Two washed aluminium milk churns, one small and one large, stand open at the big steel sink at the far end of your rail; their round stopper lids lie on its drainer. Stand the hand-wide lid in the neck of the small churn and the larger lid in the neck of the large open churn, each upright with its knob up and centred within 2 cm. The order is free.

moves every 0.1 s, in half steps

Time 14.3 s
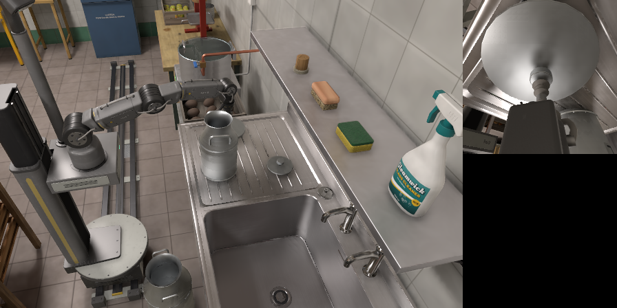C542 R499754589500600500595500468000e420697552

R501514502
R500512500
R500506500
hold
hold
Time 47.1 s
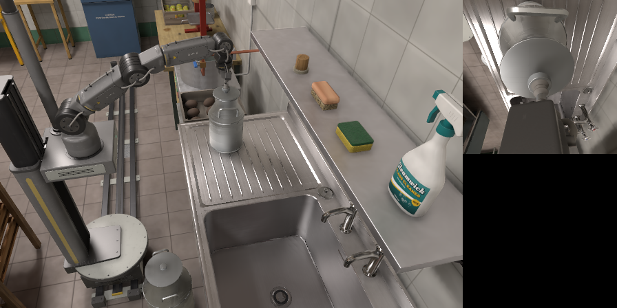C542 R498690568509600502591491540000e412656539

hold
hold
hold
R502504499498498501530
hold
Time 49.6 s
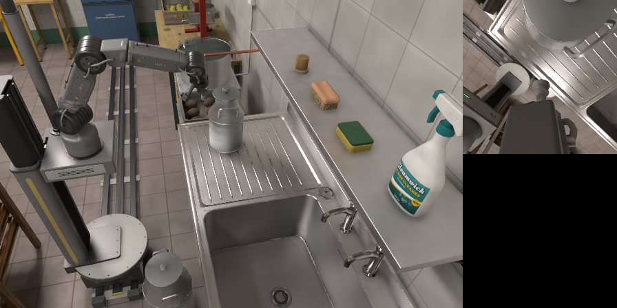C542 R475691547510593535592505462040e385630519

R487518482516530512500
R492522482516530512500
R495524483516528512500
R497526484517528514500
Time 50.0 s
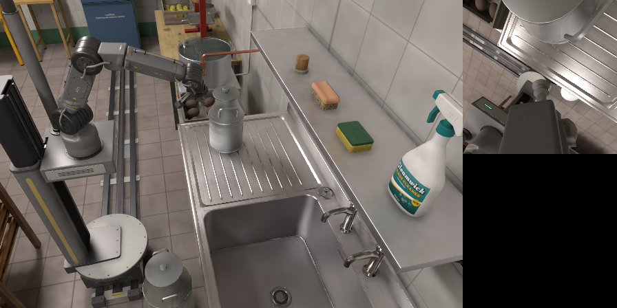C542 R473696543510589544580520443040e383630516

R500528485517528514500
R504530485517528514500
R505532487517528514500
R508534488516526517500
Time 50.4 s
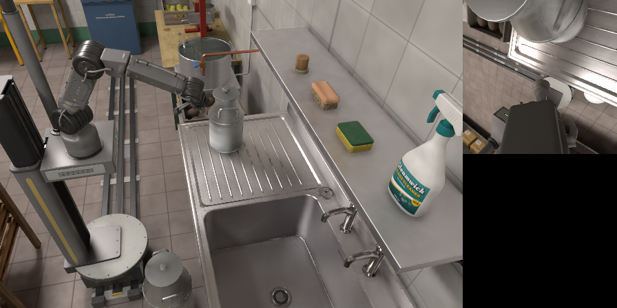C542 R474703540510584554563537431040e386632513

R511534491517526519500
R514536492517526519500
R516538491516526517500
R518540492517526519500
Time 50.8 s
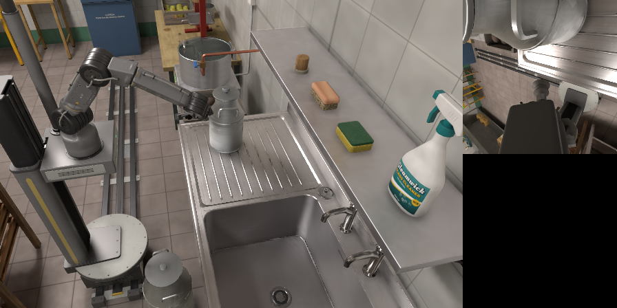C542 R477711538510578562542553427040e391637509

R520540491517524519500
R521540493517524519500
R522542495520524520500
R522542495520522520500
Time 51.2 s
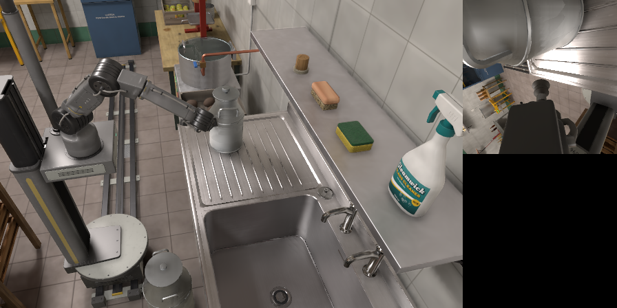C542 R482721537511570571519569430040e399644505

R524542494520522520500
R522544495520522522500
R520544496520520522500
R521542497522518521500
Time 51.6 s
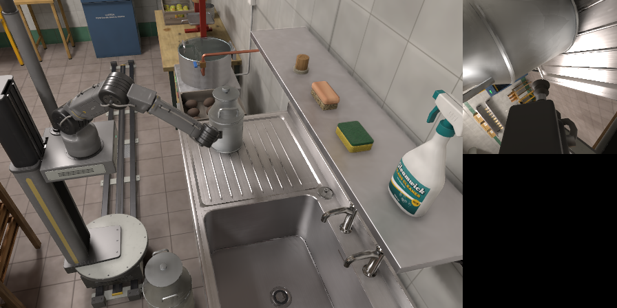C542 R487730536512560579496580440040e406654501

R522542499524518520500
R522544499526516519500
R519544503528512518500
R517542503529512516500
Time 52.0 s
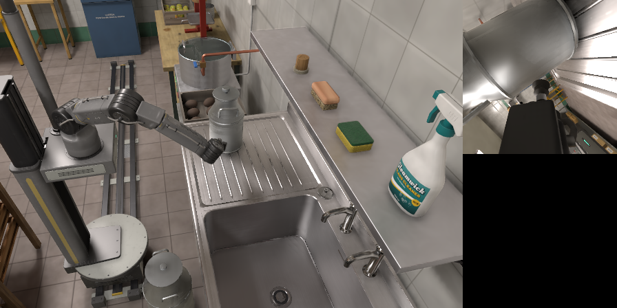C542 R491740536513544589477588459040e412667496

R516540506532510512500
R513536510534506507500
R508530512534502502500
R503524512530500498500
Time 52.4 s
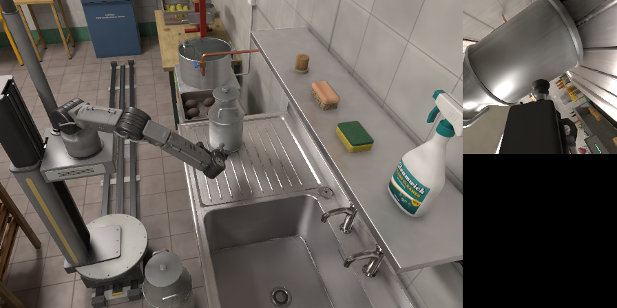C542 R493748538514522597471594483040e416683492

R502518510523500497500
R501512508516502497500
R501506506511502500500
R499502503504500500500
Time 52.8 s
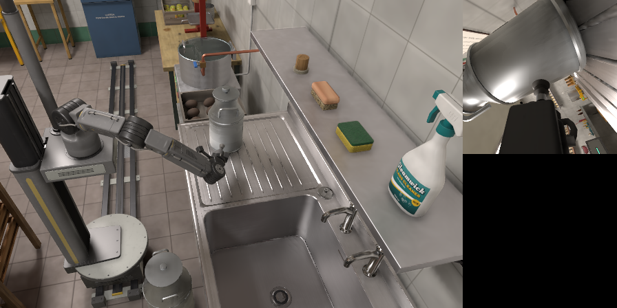C542 R494750540515511598472596494040e417691490

hold
hold
R501500513500500500460
R504500524
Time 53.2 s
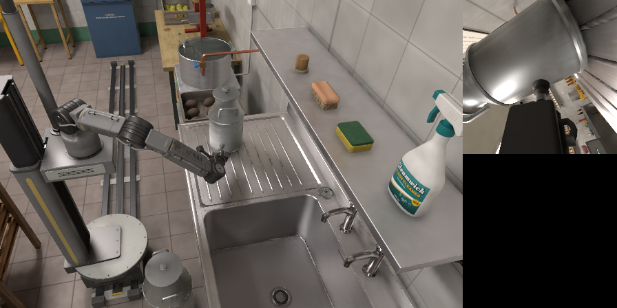C542 R494750542515511598473596494040e417691491

R506500528
R506500528
R503500527
R502500525
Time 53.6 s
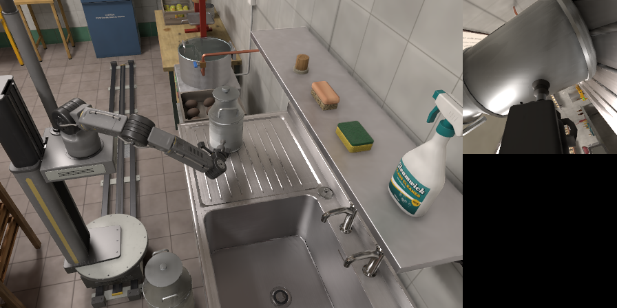C542 R495750548515511598473596494000e418691493

R502500514
hold
hold
hold
hold
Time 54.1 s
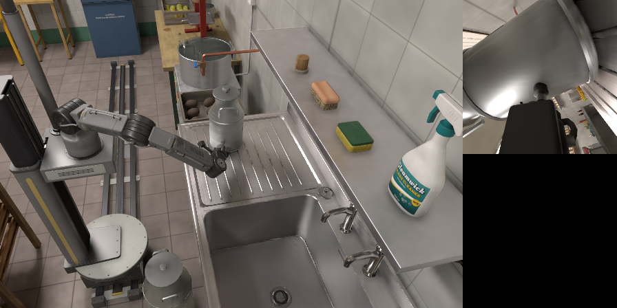C542 R495750549515510598473596494000e419691494

hold
hold
R501496497
hold
hold
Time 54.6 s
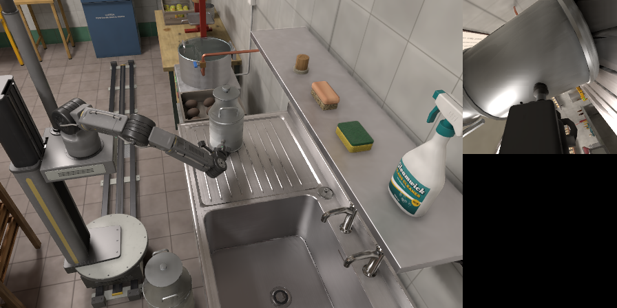C542 R495750549515510598473596494000e419691494

hold
R496498482
R494498461
R492498447
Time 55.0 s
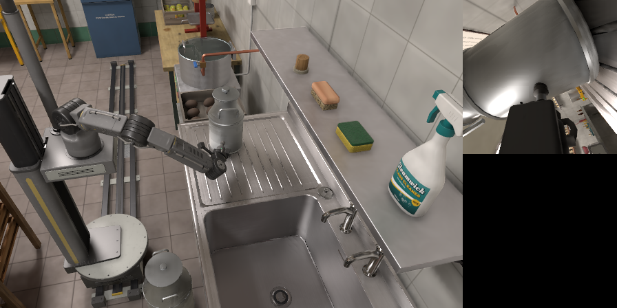C542 R495750545515510598473596494000e418691492

R490500448
R490500448
R491498445
R492498442
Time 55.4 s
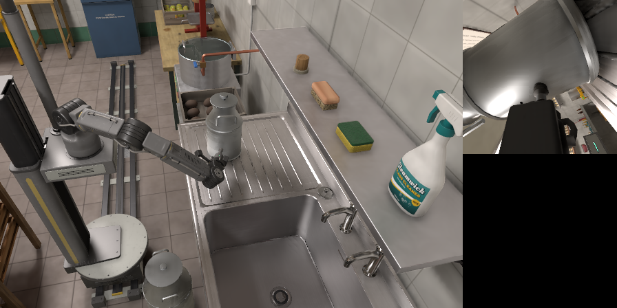C542 R493750532515510598473596494000e416692487

R491498445
R491498445
R490498443
R491500445
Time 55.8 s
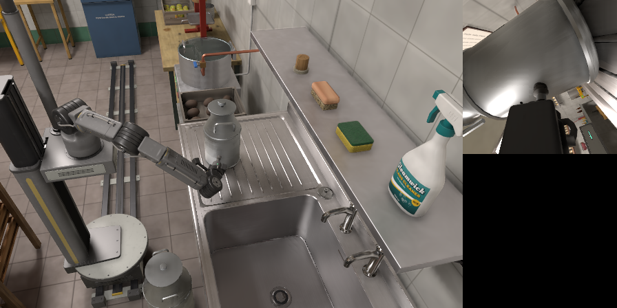C542 R491750520515510598473596494000e413693483

R491500445500500500500
R491498445
R491498445
R492498453
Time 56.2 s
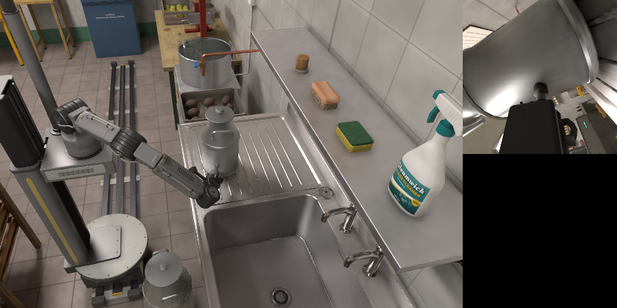C542 R489750508515510598473596494000e411697480

R493498464
R496498480
hold
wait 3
R501500502
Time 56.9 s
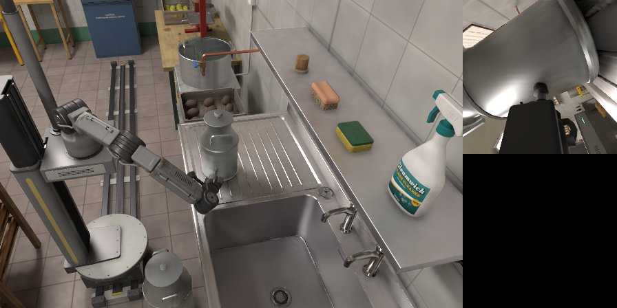C542 R488750503515510598473596494000e410698479

hold
hold
hold
R501498502498500501530
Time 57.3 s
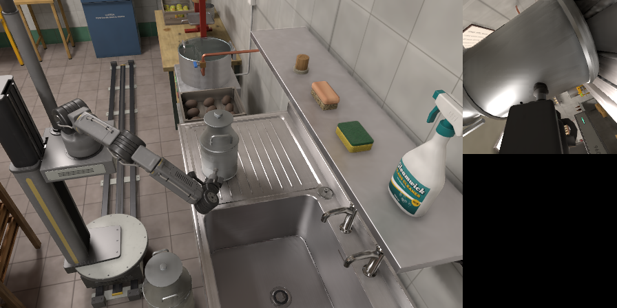C542 R488750503515510598473596494000e411699479

hold
hold
hold
R498502501500500500500
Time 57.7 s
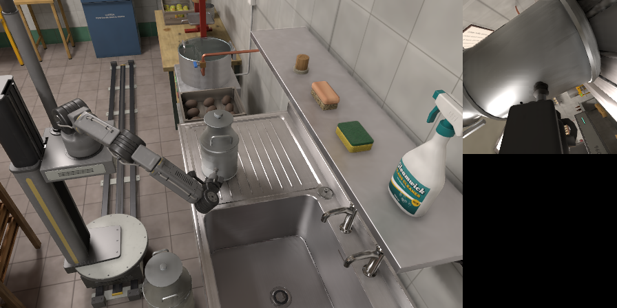C542 R488749503515511598473596494040e411698479

hold
R498500490
R496498471498500501500
R492490453492500501500
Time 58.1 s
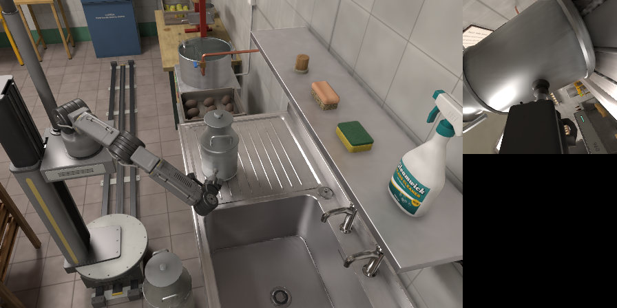C542 R487749499515512598472596493040e410699478

R489476441483500501500
R489464437475500502500
R490458439469500505500
R491458445468500507500
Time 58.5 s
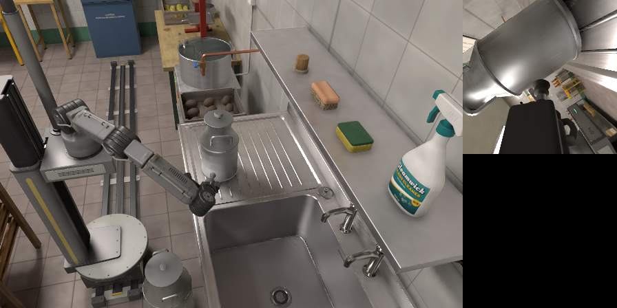C542 R485741485514532594470592474040e408692476

R493460455472500506500
R495468465477500503500
R496478476484500503500
R498486486490500502500
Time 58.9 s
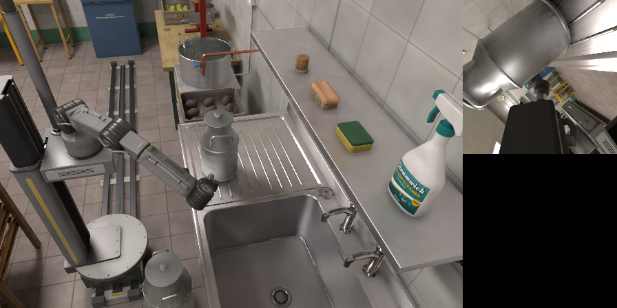C542 R484735478514546588467586460040e406684477

R499494494
hold
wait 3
R500502500
hold
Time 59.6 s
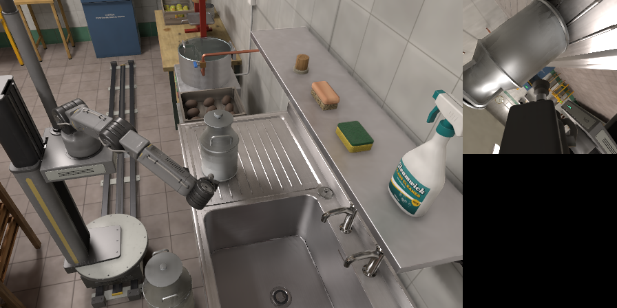C542 R484735478513547587467585459040e406683477

hold
hold
hold
hold
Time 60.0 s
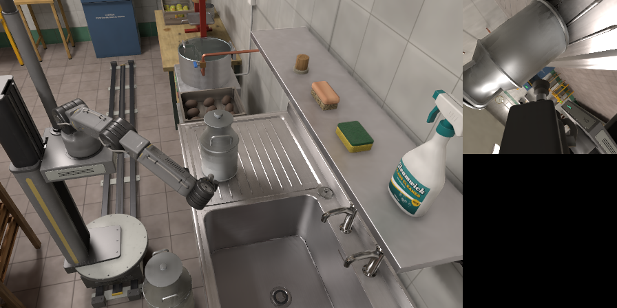C542 R484735478513547587467585459040e406684477

hold
hold
hold
hold
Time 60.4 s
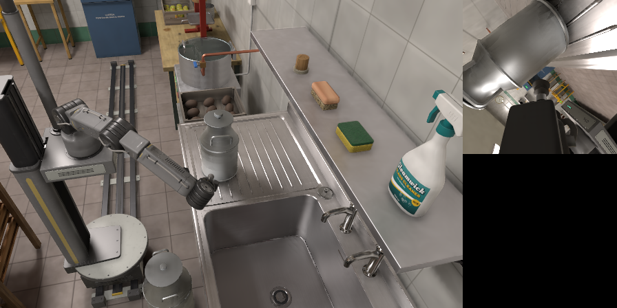C542 R484735478513547587467585459040e406684477

done
